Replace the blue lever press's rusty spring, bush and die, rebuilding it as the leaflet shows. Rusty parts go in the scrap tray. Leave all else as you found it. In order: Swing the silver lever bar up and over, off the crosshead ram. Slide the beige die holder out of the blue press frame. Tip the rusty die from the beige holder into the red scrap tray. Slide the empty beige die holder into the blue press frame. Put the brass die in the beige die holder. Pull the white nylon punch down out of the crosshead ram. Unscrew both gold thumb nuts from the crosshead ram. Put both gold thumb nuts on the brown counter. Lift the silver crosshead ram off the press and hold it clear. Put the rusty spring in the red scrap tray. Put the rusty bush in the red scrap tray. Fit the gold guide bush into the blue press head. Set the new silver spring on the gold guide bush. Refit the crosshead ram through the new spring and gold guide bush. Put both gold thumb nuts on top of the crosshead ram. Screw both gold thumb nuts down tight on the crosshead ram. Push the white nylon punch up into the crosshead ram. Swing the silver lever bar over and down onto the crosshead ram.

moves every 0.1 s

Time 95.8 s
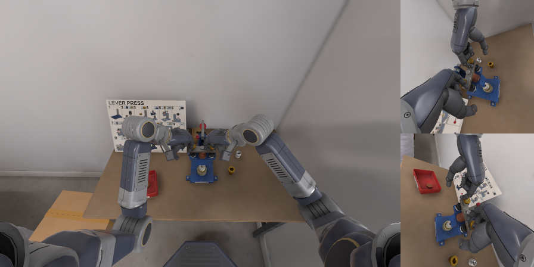C549 R512629336500600501424500565032t515514624i516579625m506544574r490540566l479539559e583620279 L483628336500600501423500436030t515485624i515424625m506457574r490460566l478461560e450632270 E500549

R515500499i499501500 L514501508i501496500
R515500506 L506500514i500498500
R513500511 L497500516i499499500
R512500516 L490499516
R507501520 L484499515i498501500
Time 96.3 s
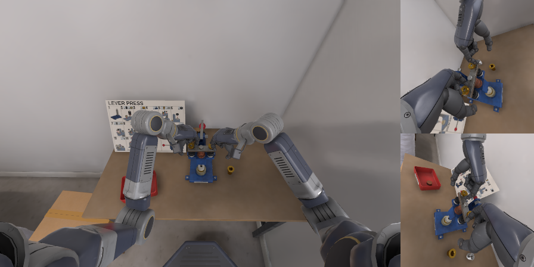C549 R518628339500600500423499564029t515514624i517573625m506544574r490540566l479539559e585619278 L485628342500600500422500437033t515485624i517417626m506457574r490460566l478461560e449630276 E500549

R498502519i497509500 L481501510i498504500
R489501511i498510501 L482500501i498506500
R484499501i499504500 L486499491i499505500
R483497492i501499500 L493498484i500501500
R485498487 L501499481i501499500
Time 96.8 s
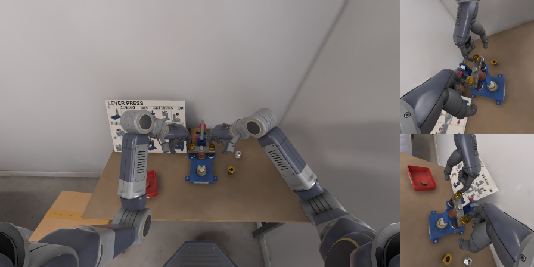C549 R515629343500600500424500565034t515514624i513583625m506544574r490540566l479539559e583618281 L478628342500600500423500437031t515485624i514422626m506457574r490460566l478461560e448630273 E500549

R490499483i502495500e499501499 L509499482
R496499482 L516500484
R503500485i501495500 L519500491i501495500
R509500490i500499500 L518500499i501493500
R514500497 L512500508i500494500
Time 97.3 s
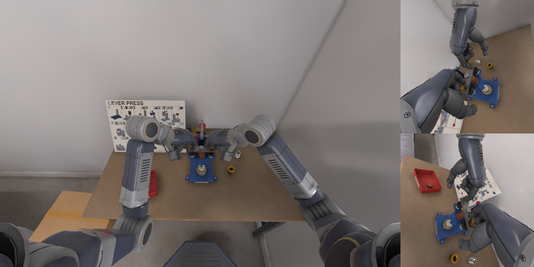C549 R513628335500600501424500565031t515514624i515578625m506544574r490540566l479539559e583620279 L484628336500600500423500437031t515485624i516421625m506457574r490460566l478461560e449632271 E500549

R515500504i499502500 L506500513i500499500
R514499510 L498499515i499501500
R513500516 L491500515
R508500521i497505500 L485500514i499504500
R499501520i497510500 L482501509i499507500
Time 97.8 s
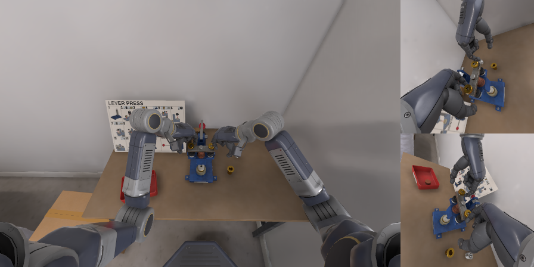C549 R519628340500600500424499564028t515514624i516572625m506544574r490540566l479539559e585618279 L484628343500600500422500437034t515485624i515416625m506457574r490460566l478461560e449629277 E500549

R489501512i497511501 L483500501
R483500502i499509500 L487499492i500504500
R483498493i500502500 L493498484i501500500
R485498487i501498500 L501499481i501499500
R490499483i502495500 L509500482
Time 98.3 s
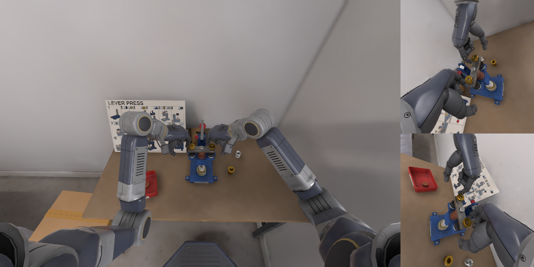C549 R512628341500600500424500565035t515514624i513584625m506544574r490540566l479539559e583618282 L478628339500600501423500436030t515485624i515424625m506457574r490460566l478461560e448631272 E500549

R496499482i502494500 L515500485i501496500
R504500485i501495500 L518500492i500493501
R510500490i500499500e506502491 L518500499i500492501
R513500497 L513501507i499492500
R515500504i500501500 L506500513
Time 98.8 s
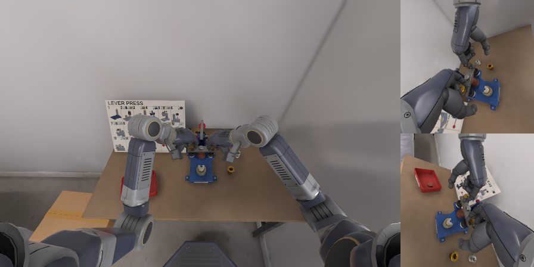C549 R514628335500600500424500565032t515514624i516578625m506544574r490540566l479539559e584620277 L485628337499600500423500437032t515485624i515419626m506457574r490460566l478461560e449631272 E500549

R514499511 L498499515i500501500
R513499517i498502500 L491500516
R508500520 L486500514i499506500
R499501519i496510501 L484501509i499507500
R489501511i497511501 L488500504i500507500
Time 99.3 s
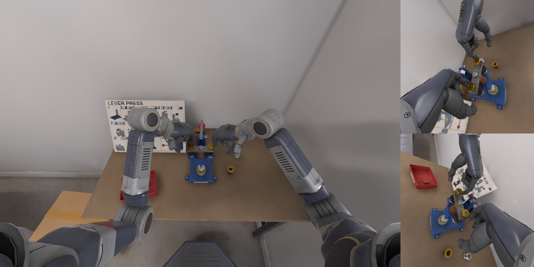C549 R519628342500600500424500565029t515514624i515574625m506544574r490540566l479539559e585618280 L481628344499600500423499437032t515485624i514420626m506457574r490460566l478461560e448629276 E500549

R483500502i498510500 Li500503500
R483498493i500505500 Li501500500
R485498487i501502500 Li500498500
R489499483i502499500
R495500483i502496500
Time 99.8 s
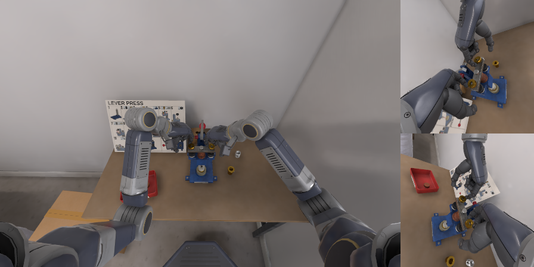C549 R512628340500600500424500565035t515514624i513586626m506544574r490540566l479539559e582618281 L480628344500600500423500437031t515485624i515421626m506457574r490460566l478461560e448629276 E500549

R502500486i501495500
R508500489
R513499496i500497500
R516499503e508497496
R515500511
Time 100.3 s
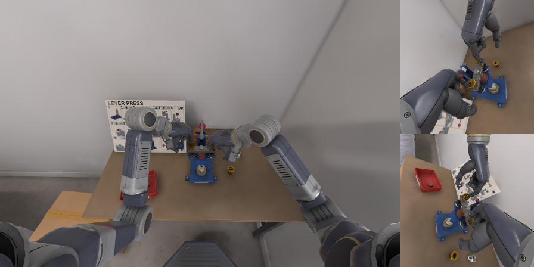C549 R515628335500600500424500565033t515514624i516580626m506544574r490540566l479539559e584620277 L480628345500600500423500437031t515485624i515421626m506457574r490460566l478461560e448629276 E500549

R513500517
R509501520
R501501519i497510500
R496501510i498511500
R496499502i498507500
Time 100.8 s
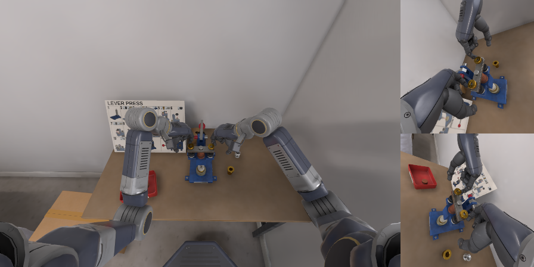C549 R518628343500600500424500565032t515514624i515579625m506544574r490540566l479539559e585617280 L480628345499600500423500437031t515485624i515420626m506457574r490460566l478461560e448629276 E500549

Ri500501500
Ri501498500
hold
Ri501497500
hold
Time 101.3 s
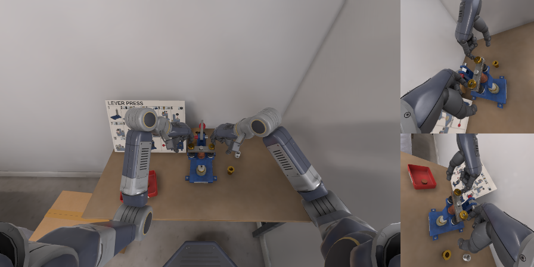C549 R518628343500600500424500565033t515514624i514581625m506544574r490540566l479539559e585617280 L480628344500600500423500437031t515485624i515420626m506457574r490460566l478461560e448629276 E500549

R499499499
Ri501499501
hold
hold
hold
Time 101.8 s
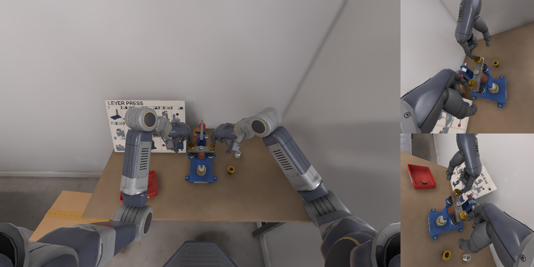C549 R518628343500600500424500565032t515514624i515579626m506544574r490540566l479539559e585617280 L480628344500600500423500437031t515485624i515420626m506457574r490460566l478461560e448629276 E500549

hold
hold
R493499499
R486499499i500500499
R482499494
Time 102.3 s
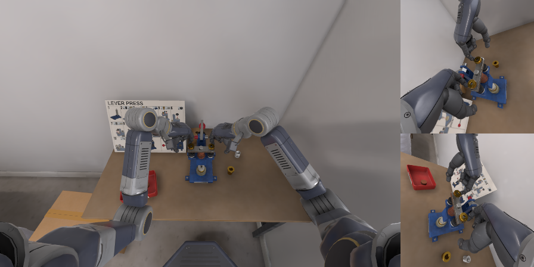C549 R516628343500600500424500565033t515514624i514580626m506544574r490540566l479539559e584617282 L480628344499600500423500437031t515485624i515420626m506457574r490460566l478461560e448629276 E500549

R483500487
R488499482
R495499481i501494500
R503500484i501496500
R509500489i500499500
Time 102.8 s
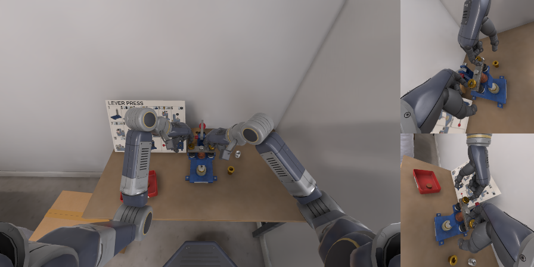C549 R512628336500600500424500565032t515514624i516578625m506544574r490540566l479539559e583619280 L480628344500600500423500437031t515485624i515420626m506457574r490460566l478461560e448629276 E500549

R513499497
R515500503i499502500e508497496
R514500510
R512500516
R506500519i498507501
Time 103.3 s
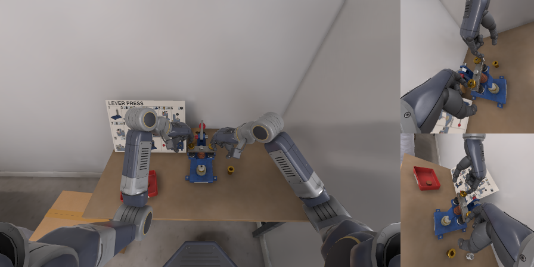C549 R519628339500600500424500565028t515514624i516572624m506544574r490540566l479539559e586619278 L480628345500600500423500437031t515485624i515420626m506457574r490460566l478461560e448629277 E500549

R498501517i498510501
R495501509i499510501
Ri499506500
Ri500501500
Ri501497500
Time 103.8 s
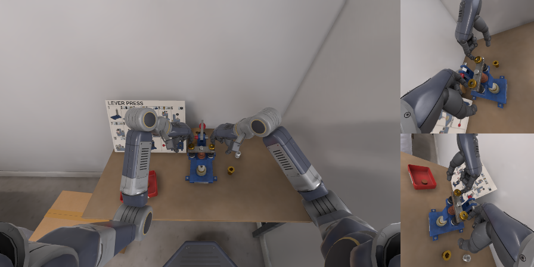C549 R518628343500600500424500565034t515514624i514583626m506544574r490540566l479539559e586617280 L480628344500600500423500437031t515485624i515420626m506457574r490460566l478461560e448629276 E500549

hold
Ri501496500
hold
R499499499
R499495499t500504501i500494500 L499495499t499495500i500505500
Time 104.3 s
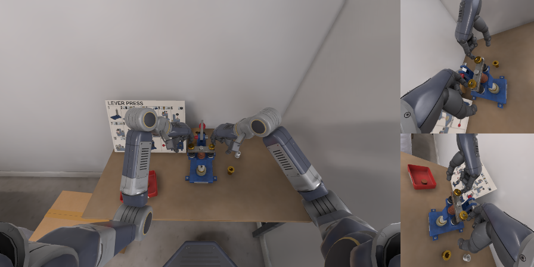C549 R518628343500600500424500565032t515514624i515579626m506544574r490540566l479539559e585617280 L480628344500600500423500437031t515485624i515420626m506457574r490460566l478461560e448629276 E500549

R499488499500501501500 L500488499500499499500
R499485499499504503500t500504500i500494500 L500485499499496497500t500495500i501506500
R498489500497509506500t500501500i500498500 L501489499497491493500t501496499i501505499
R496493500496513510500t501509498i501490498m500500499r500500499l500500499 L502494500495487490500t501484497i502517497m500500498r500500498l500499498
R496497500496515511500t500502500i500499500m500500501r500500501l501500500 L502498500495485489500t500498500i500504500m500500501r500500499l501500500
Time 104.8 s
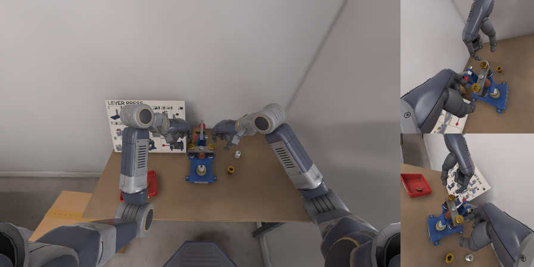C549 R517623343490599497433496574022t515520624i515571625m506544574r490540566l479539559e584617281 L481623345509600496431504428016t515476624i516431625m506457573r490460566l478461559e449628277 E500549

R497500500496515511500t501506499i501494499m500500499r500500499 L502499500496485489500t500503501i499496501m500500501r500500501
R496501500496515511500t500498501i500504501m500500501r500500501l500500501 L503500499496485489500r500500501l500500501
R496500500496515510500 L502500499495485490500
R496500500496514510500 L502501499495486490500t500501500
R496501500496514511500 L502501500496486489500
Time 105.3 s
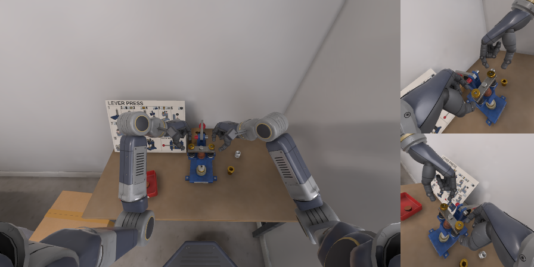C549 R514623344469595495457491590021t515521625i516572626m506544575r490540566l479539560e579624274 L483623345530595493455508411021t515478624i515428626m506457574r490460566l478461559e450631272 E500549

R496501500496515511500e492509487 L502501499496485489500
R496500499496515510500 L502500499496485489500
R497500499496515510500 L503500499496485490500
R496501499496514511500 L503501499495485490500
R496501500496514511500 L503501499495486489500
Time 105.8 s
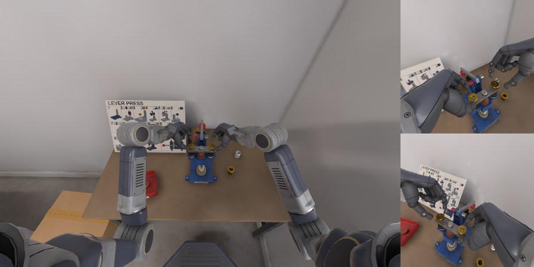C549 R512623344449586499486493599022t515521625i515572626m506544575r490540566l479539560e574629266 L486623345550586497484506402021t515478624i515428626m506457574r490460566l478461559e451634264 E500549

R496502499496515511500 L503502499496486489500
R495503499496515510500 L502504499496485490500
R496507499496512508500 L502507498496488491500
R498513499498507505500 L501513498498493495500
R499514499 L501514499500497498500
